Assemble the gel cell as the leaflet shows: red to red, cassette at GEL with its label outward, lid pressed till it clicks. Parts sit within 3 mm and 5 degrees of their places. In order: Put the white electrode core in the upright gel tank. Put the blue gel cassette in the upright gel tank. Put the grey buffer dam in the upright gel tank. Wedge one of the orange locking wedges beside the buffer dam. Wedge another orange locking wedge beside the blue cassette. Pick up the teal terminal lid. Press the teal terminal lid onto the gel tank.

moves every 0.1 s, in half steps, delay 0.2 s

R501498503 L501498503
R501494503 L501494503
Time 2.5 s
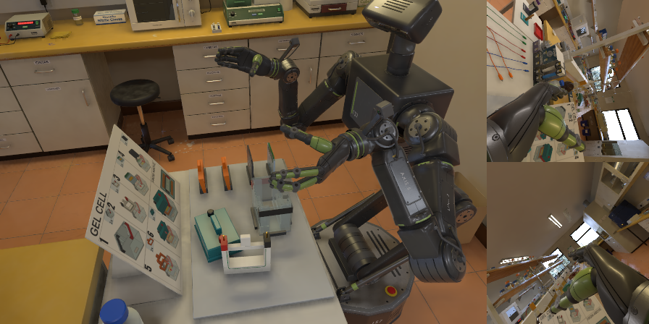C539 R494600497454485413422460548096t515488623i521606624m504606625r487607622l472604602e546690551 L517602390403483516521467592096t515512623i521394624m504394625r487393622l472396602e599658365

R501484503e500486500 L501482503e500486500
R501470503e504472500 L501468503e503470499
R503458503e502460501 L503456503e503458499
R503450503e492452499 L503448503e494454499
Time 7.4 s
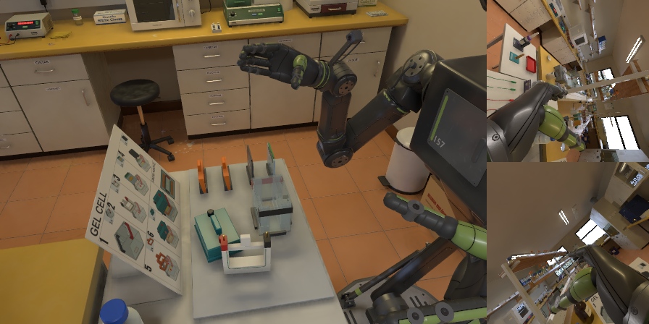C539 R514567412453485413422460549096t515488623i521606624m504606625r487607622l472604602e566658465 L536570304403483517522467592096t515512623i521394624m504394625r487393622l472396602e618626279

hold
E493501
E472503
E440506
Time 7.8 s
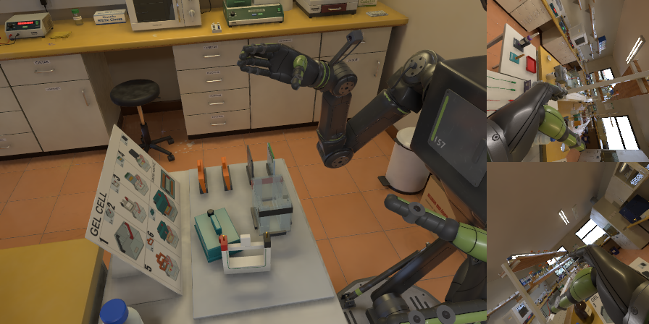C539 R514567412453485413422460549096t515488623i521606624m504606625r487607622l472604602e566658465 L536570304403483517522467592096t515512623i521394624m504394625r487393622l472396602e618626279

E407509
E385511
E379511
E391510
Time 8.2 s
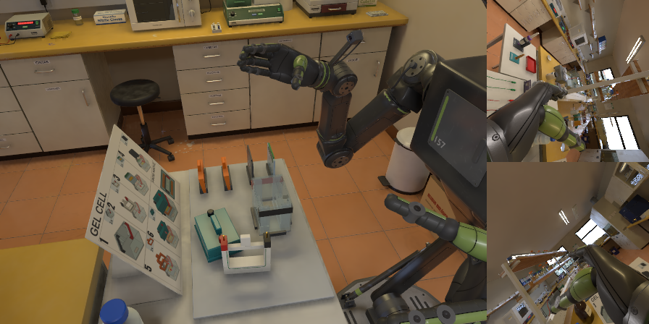C539 R514567411453485413422460549096t515488623i521606624m504606625r487607622l472604602e566658465 L536570304403483517522467592096t515512623i521394624m504394625r487393622l472396602e618626279

E419507
hold
hold
hold
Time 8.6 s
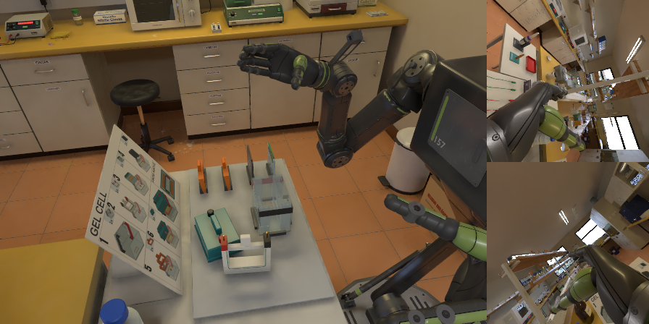C539 R514567412453485413422460549096t515488623i521606624m504606625r487607622l472604602e566658465 L536570304403483517522467592096t515512623i521394624m504394625r487393622l472396602e618626279

hold
hold
hold
hold
hold
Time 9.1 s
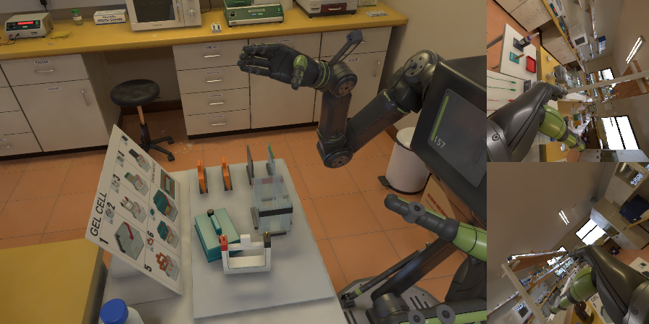C539 R514567412453485413422460549096t515488623i521606624m504606625r487607622l472604602e566658465 L536570304403483517522467592096t515512623i521394624m504394625r487393622l472396602e618626279

Ri501500500r500495501
Rm501500500r500472499l501485506
Ri502500500m502500500r501440477l505454502
Rr502442452l507437477
Rr505466447l506453454
Rr503492468l504481457
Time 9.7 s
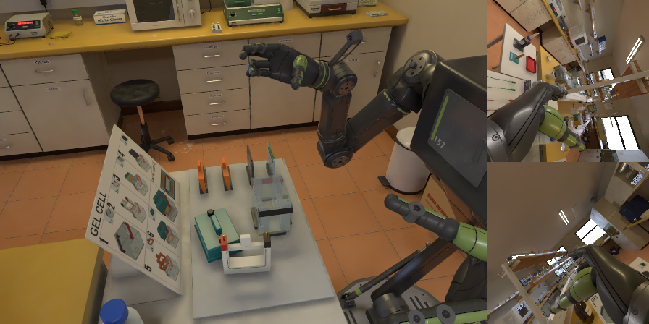C539 R514567412453485413422460549096t515488623i523605624m506606625r488548599l474557603e566658465 L536570304403483517522467592096t515512623i521394624m504394625r487393622l472396602e618626279

Rr500499492l500499479
Rr500500498l501500496
R503498501r499501498l501501498
R500502494504498499500
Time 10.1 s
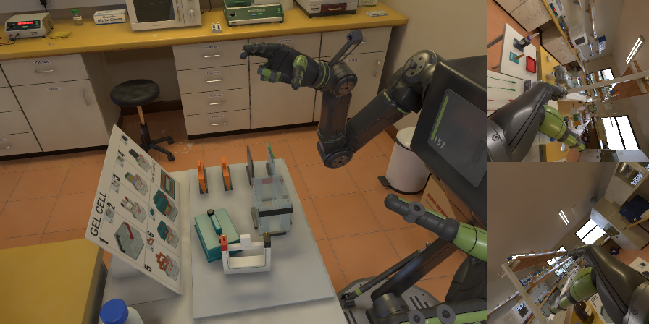C539 R514567412453485413422460549096t515488623i523606624m506606625r490539569l478538562e566658465 L536570304403483517522467592096t515512623i521394624m504394625r487393622l472396602e618626279

R493510479510494499500l500501498e493494498
R485520459520490495500e488492496
R481532439528486494500e482484496
R481544422536480494500e478480497
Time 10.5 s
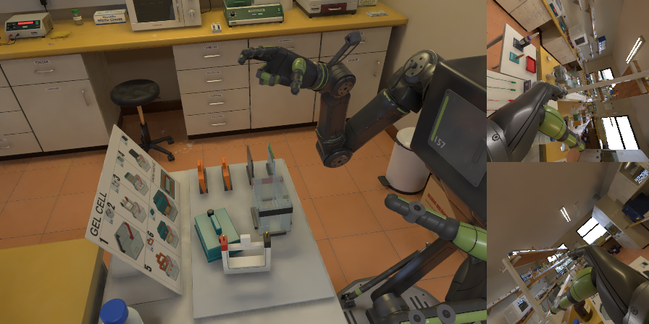C539 R512570406457493410420458542096t515488623i523606624m506606625r490540566l479539560e565657464 L536570304403483517522467592096t515512623i521394624m504394625r487393622l472396602e618626279

R481556409545476495500e471476497
R486568401553470494500e466470495
R491584397558464496500e465464496
R500594398563460499500e463460496
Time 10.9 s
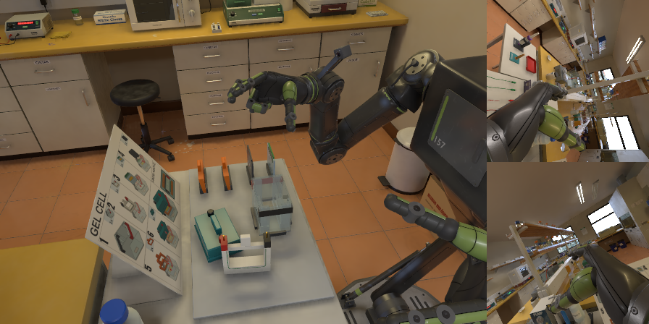C539 R509584386474525407413452511096t515488623i523606624m506606625r490541566l479539560e559652463 L536570304403483517522467592096t515512623i521394624m504394625r487393622l472396602e618626279

R505606407566454500500e460454495
R511610422566450502500e460450495
R515614442565446503500
R516610462560442502500
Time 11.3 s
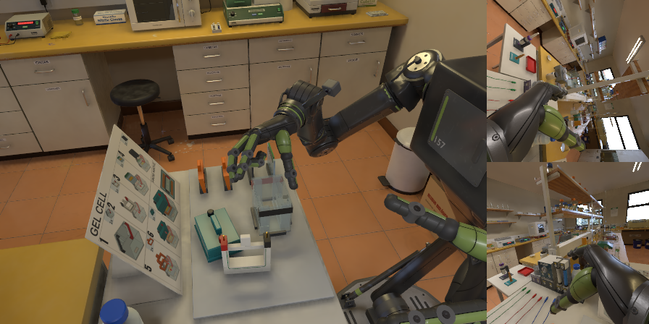C539 R511608365502567426419458460096t515488623i523606624m506606625r490541566l479539560e551642462 L536570304403483517522467592096t515512623i521394624m504394625r487393622l472396602e618626279

R513602483554442502500e465440496
R507590502547442502500e466436499
R499574522538446499500e470438500
R491560535531450498500e474438499
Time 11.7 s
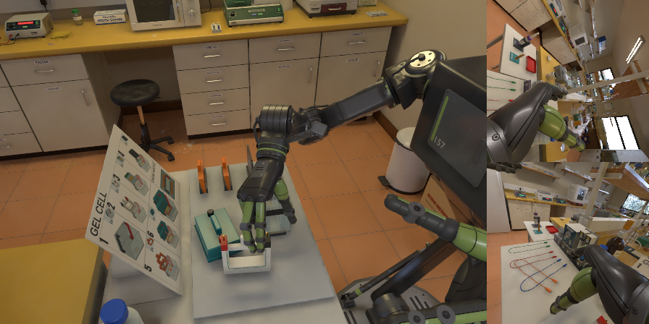C539 R514632361524591466447483417096t515488623i523606624m506606625r490541566l479539560e543630460 L536570304403483517522467592096t515512623i521394624m504394625r487393622l472396602e618626279

R484542544522454496500e478440497
R476526547514460497500e480438498
R470510549506466498500e485444499
R466498548500472500500e489450498
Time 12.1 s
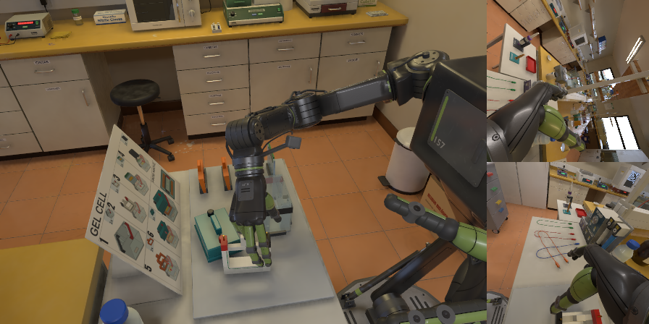C539 R511643371534594493479500402096t515488623i523606624m506606625r490541566l479539560e538617460 L536570304403483517522467592096t515512623i521394624m504394625r487393622l472396602e618626279

R465490546496478501500e491454499
R466482542492482503500e494458500
R467478539491486503500e493460498
R471480533491490505500e495472498
